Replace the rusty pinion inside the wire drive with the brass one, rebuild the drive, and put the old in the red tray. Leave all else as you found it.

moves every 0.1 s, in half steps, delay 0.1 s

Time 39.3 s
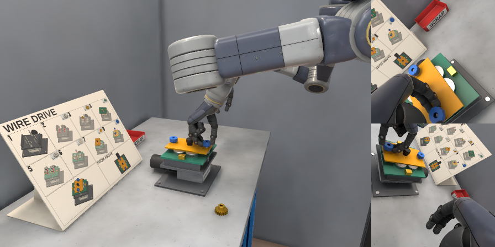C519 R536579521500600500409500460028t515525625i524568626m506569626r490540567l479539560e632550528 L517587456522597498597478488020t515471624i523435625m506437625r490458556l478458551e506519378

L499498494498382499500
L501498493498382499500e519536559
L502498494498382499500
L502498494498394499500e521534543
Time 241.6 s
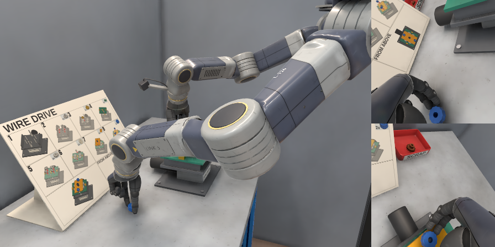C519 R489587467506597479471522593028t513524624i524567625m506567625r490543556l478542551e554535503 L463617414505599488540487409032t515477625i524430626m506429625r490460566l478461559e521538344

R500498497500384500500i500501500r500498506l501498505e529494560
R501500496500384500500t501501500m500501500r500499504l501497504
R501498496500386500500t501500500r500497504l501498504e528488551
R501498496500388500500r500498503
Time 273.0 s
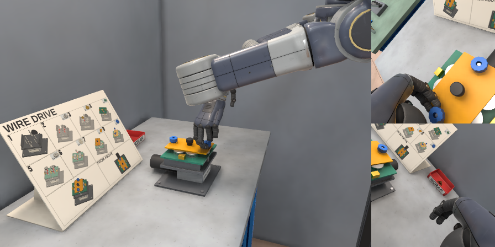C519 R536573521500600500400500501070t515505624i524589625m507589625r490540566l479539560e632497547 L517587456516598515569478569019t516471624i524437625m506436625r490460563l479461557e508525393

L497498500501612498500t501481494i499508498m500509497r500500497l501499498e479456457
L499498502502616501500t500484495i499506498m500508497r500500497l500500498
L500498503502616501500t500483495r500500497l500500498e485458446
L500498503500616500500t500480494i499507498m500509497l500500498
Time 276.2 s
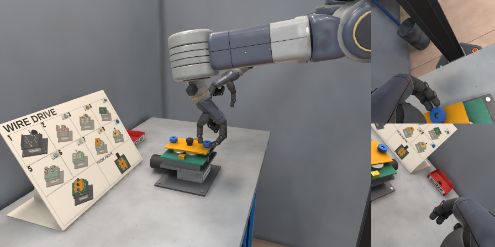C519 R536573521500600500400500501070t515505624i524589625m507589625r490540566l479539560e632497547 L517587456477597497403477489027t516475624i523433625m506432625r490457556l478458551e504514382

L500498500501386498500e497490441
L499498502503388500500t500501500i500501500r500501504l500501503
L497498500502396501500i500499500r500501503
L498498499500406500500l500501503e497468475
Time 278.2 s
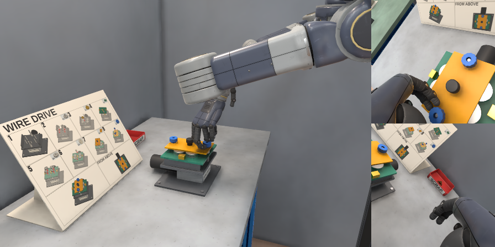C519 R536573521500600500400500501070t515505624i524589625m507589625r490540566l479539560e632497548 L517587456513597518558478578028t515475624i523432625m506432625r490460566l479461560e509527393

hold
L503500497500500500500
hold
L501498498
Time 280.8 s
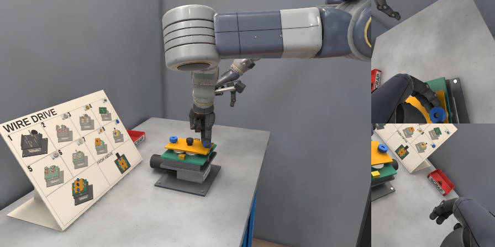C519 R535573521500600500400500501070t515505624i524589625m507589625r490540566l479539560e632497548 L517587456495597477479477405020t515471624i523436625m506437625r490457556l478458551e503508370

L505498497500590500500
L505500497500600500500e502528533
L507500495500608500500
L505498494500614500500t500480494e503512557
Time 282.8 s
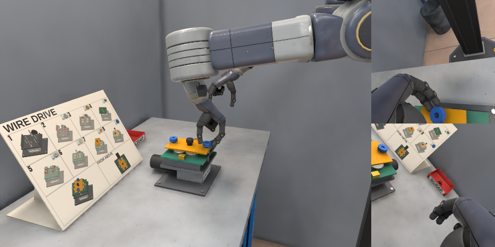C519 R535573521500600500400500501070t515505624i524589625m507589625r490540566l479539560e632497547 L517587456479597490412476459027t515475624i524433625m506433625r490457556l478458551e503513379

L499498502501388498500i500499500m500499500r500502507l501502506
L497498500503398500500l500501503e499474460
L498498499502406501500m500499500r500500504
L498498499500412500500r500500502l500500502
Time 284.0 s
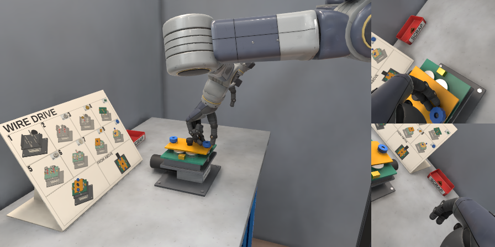C519 R536573521500600500400500501070t515505624i524589625m507589625r490540566l479539560e632497547 L517586456520597489584477451027t515475624i524432625m506433624r490460566l479461560e503510377

L495502491499382502500m500498501e507534558
L499502492500384500500e512534559
L504500493500384500500
L506500492498384499500e518540548
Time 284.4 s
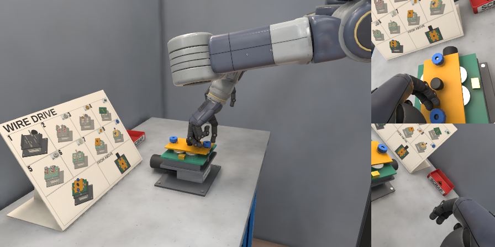C519 R535573521500600500400500501070t515505624i524589625m507589625r490540566l479539560e632497548 L516587456520597511587478545028t515475624i524432625m506431625r490460566l479461560e505518388

L506502492498388499500e518538541
L505502494500428500500e513524526
L504502495500474500500
hold
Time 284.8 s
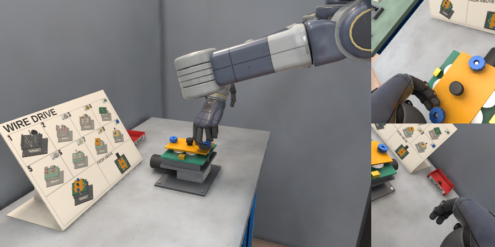C519 R536573521500600500400500501070t515505624i524589625m507589625r490540566l479539560e632497548 L517587455513598518560478577028t515475624i524432625m506431625r490460566l479461560e508523394

hold
Lt500497500i500503500m500504500
Lt500496500i500504500m500505500
Lt500496500i500504500m500506500
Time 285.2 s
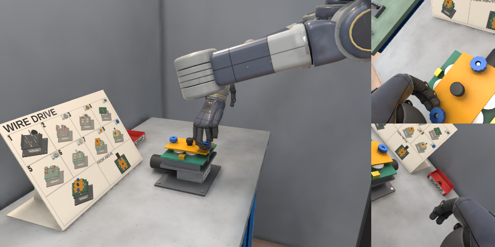C519 R536573521500600500400500501070t515505624i524589625m507589625r490540566l479539560e632497548 L517587455513597518560478577024t515473624i524434625m506434626r490460566l479461560e508523394

Lt500501500i500504500m500501500
Lt501495499i500502500m500503499
L501500498500508500500t502486496i499505498m500507497r500499498l500500498
L499500502500548500500t502479494i499508497m499510496r500500497l501500497
L497498503500592500500t501484496i499506498m499508497r500500497e484466472
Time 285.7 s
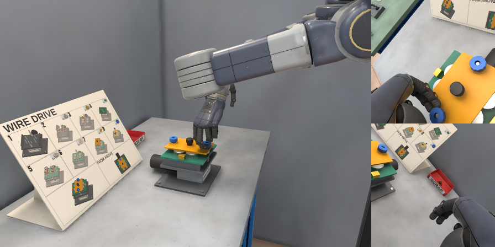C519 R535573521500600500400500501070t515505624i524589625m507589625r490540566l479539560e632497547 L517587456515598516565478572021t515472624i524436625m506436625r490460565l479461559e507522393

L497498503500612500500r500500497l501499497
L499498502500616500500i499506498m500509496r500500497e484460450
L500500503500616500500t501483495i499507498m500510496r500500497l500500498e485456446
L500500503500616500500t500485495i499506498m501509496r500500497l500500498
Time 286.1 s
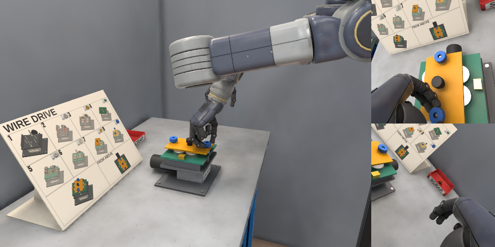C519 R536573521500600500400500501070t515505624i524589625m507589625r490540566l479539560e632497548 L517587456522597497597478489020t516471624i524437625m505436625r490460560l479460555e504513383

L503498503500616500500t500482494i499506498l500500498e493466442
L503498503501612498500t500480493i499507498m500510496r500499497l500499498
L503500503501604498500t500479493i498509498l500499498e498462462
L504500501501594498500m500511495e498456480
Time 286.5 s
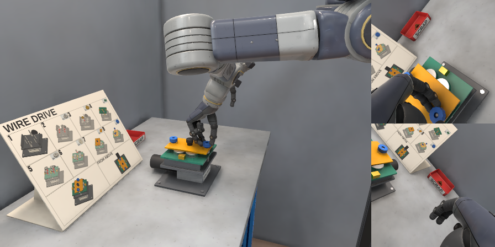C519 R535573521500600500400500501070t515505624i524589625m507589625r490540566l479539560e632497548 L517587456513597481556477420019t516471624i524437625m506436625r490459557l479459552e503506373

L504500501500588500500r499499499l500499499
L506500499500584500500
L504498498501584498500
L504500498501584498500t500479493i499508497r500498499
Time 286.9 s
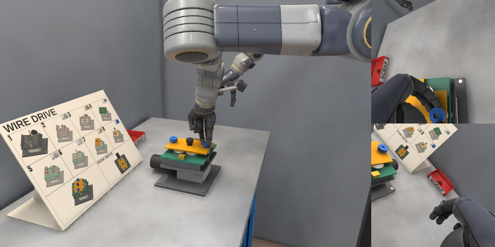C519 R536573521500600500400500501070t515505624i524589625m507589625r490540566l479539560e632497548 L517587456500597477503477403019t516471624i523437625m507436625r490458556l478459551e503503371

L504500498500584500500
L505500497500588500500
L504500495500596500500
L504498495500606500500
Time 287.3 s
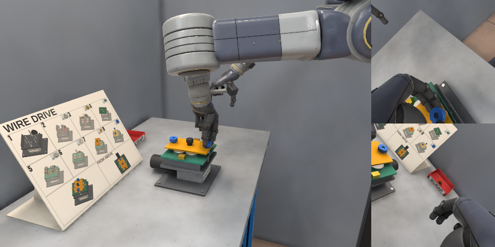C519 R536573521500600500400500501070t515505624i524589625m507589625r490540566l479539560e632497547 L517587456486597481443477421019t516471624i524437625m507436625r490457556l478458551e503512373

L505498494498612499500t498480493e503516557
L504500493498616499500e504502565
L504500493500618500500e506496569
L504498493500614500500e508494563
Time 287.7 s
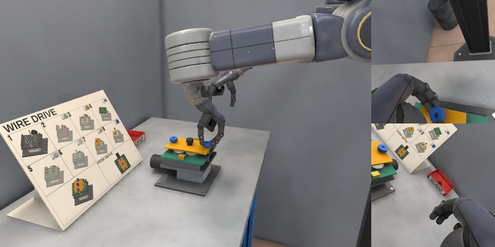C519 R535573521500600500400500501070t515505624i524589625m507589625r490540566l479539560e632497548 L517587456477597498403477491019t517470624i524436625m507436625r490457556l478458551e504513386

L502498494497578500500e507496545
L501500496497532500500t494481493i499509497m499510496
hold
hold
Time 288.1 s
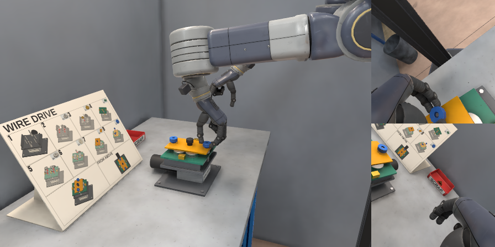C519 R536573521500600500400500501070t515505624i524589625m507589625r490540566l479539560e632497548 L517587456479597508409477534018t519470624i524436625m506437625r490457556l478458551e505513391

Lt492481493
hold
hold
L504500498
Lt491481493
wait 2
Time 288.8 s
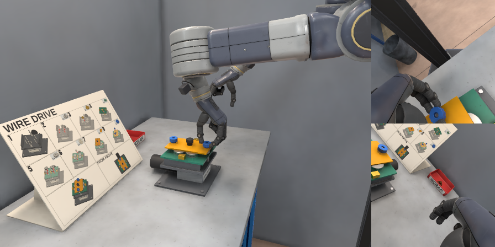C519 R535573521500600500400500501070t515505624i524589625m507589625r490540566l479539560e632497547 L517587456478597508409477534019t519471624i523436625m506437625r490457556l478458551e505513391

Lt494488497i499505499m501505498
Lt499498500i500501500m500501500
Lt500501500i500499500m500499500
Lt500502500i500497500m500497500
L501494498t499502499i500496500m500496500
L501482498t498505499i500493500m500493500r500501501l500501501
L501462496t497515500i500486500m500485500r500501502l500501504
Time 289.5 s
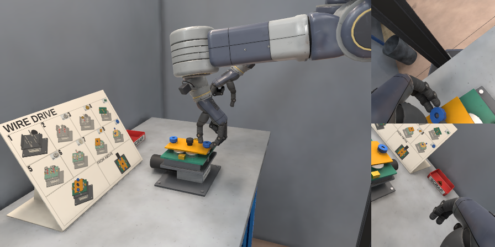C519 R535573521500600500400500501070t515505624i524589625m507589625r490540566l479539560e632497548 L518586456479597508409477535026t519474624i524432625m506433625r490457556l478458551e505512391

L499450492500494500500t497521501i500479501m500479501r500502506l500501503e494474488
L487460474501468498500i500484500r500501504l501501505e491482457
L478480451502440494500t498509500i500492500m501491500r500501507l501501504e490496420
L471492438504422493500l501501504e495504395
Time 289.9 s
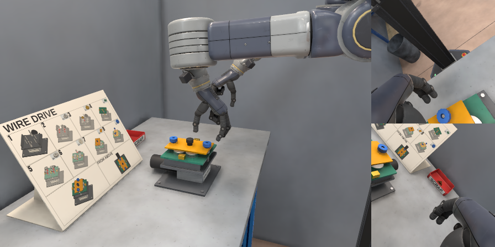C519 R536573521500600500400500501070t515505624i524589625m507589625r490540566l479539560e632497548 L515578451479598503403479512068t516495625i524411625m506412626r490459562l478460557e503508381

L469494433504416493500r500501503l500500502e504506387
L468494435504414493500r500500501l500500501e515506383
L468494435504414493500r500500501e525502384
L469494433504414493500e534500389
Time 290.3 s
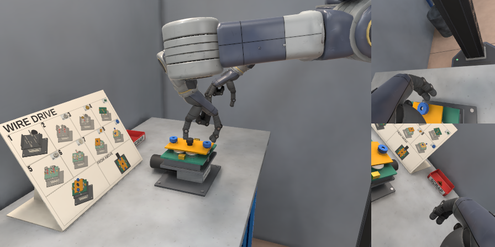C519 R535573521500600500400500501070t515505624i524589625m507589625r490540566l479539560e632497547 L508577436486599494415485449070t515496624i524411626m507410625r490460566l478461559e506509355

L469494433504414495500e543498393
L468494432505414497500e552494398
L469494431505412497500e560492404
L469494431507412498500e566482409
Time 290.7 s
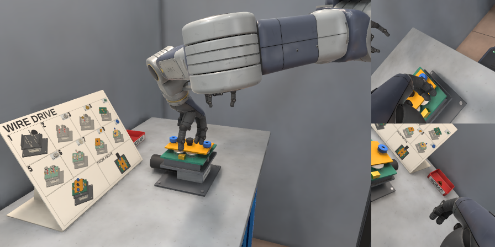C519 R535573521500600500400500501070t515505624i524589625m507589625r490540566l479539560e632497547 L500575421495599491465490407070t515496624i524411626m507410625r490460566l478461559e517508332

L470494432507414501500e567472421
L469494433507414501500e563466435
L469494433507414501500
L470494432507414501500
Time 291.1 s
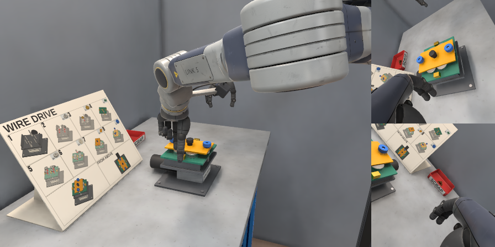C519 R535573521500600500400500501070t515505624i524589625m507589625r490540566l479539560e632497547 L493574406499600495530495405070t515496624i524411626m507410625r490460566l478461559e532500316

L472494436509418502500
L478496448506432502500
L483496463504450501500
L491498480503472500500
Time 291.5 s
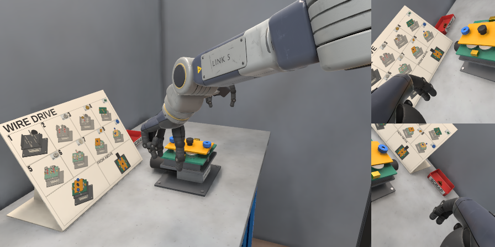C519 R535573521500600500400500501070t515505624i524589625m507589625r490540566l479539560e632497547 L488573395500600500573500432070t515496624i524411626m507410625r490460566l478461559e541498311

hold
hold
hold
L503498500
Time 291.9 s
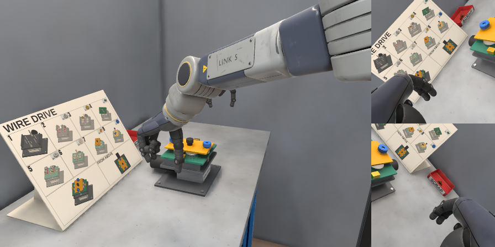C519 R535573521500600500400500501070t515505624i524589625m507589625r490540566l479539560e631497548 L487573395500600500576500435070t515496624i524411626m507410625r490460566l478461559e542499310

hold
L504498501
hold
hold
hold
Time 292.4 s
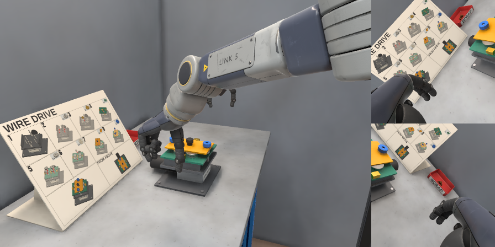C519 R535573521500600500400500501070t515505624i524589625m507589625r490540566l479539560e632497547 L488573395500600500576500435070t515496624i524411626m507410625r490460566l478461559e542499310

hold
hold
hold
hold
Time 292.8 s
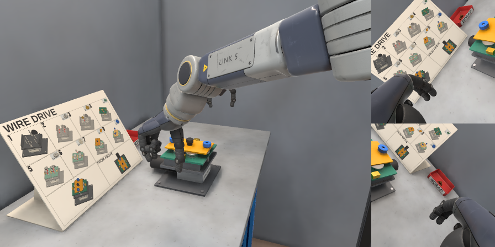C519 R535573521500600500400500501070t515505624i524589625m507589625r490540566l479539560e632497547 L488573395500600500576500435070t515496624i524411626m507410625r490460566l478461559e542499310

hold
hold
hold
hold
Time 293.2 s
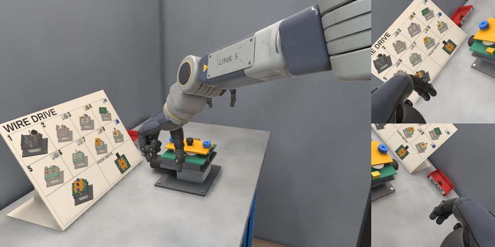C519 R535573521500600500400500501070t515505624i524589625m507589625r490540566l479539560e632497547 L488573395500600500576500435070t515496624i524411626m507410625r490460566l478461559e542499310

done
